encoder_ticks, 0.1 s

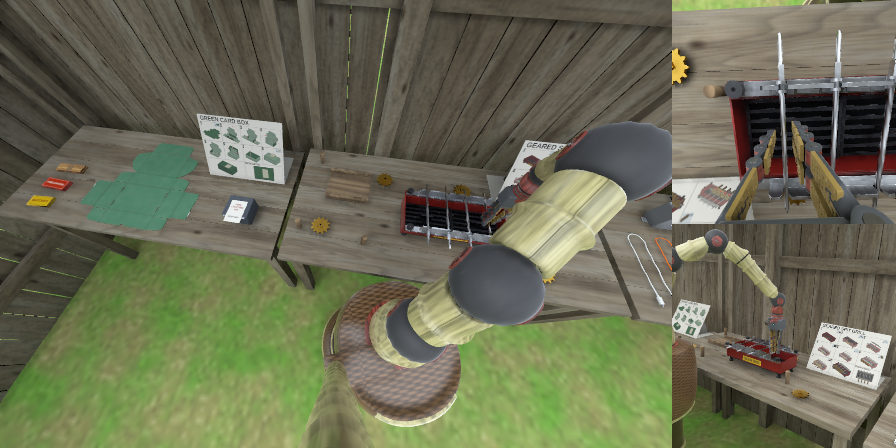R joints 58 19 36 81 0 44 -37, 353 -510 137, 0 0 -100, 34 94 0, 26. Torso joints 265. Base. Camera 39 172 918, 46 -8 -88, -18 -98 0
2704,2263,2456,2967,2045,2550,1623,26,265,0,0,2048

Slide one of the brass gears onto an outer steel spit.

2702,2250,2441,2965,2048,2578,1645,44,265,0,0,2048
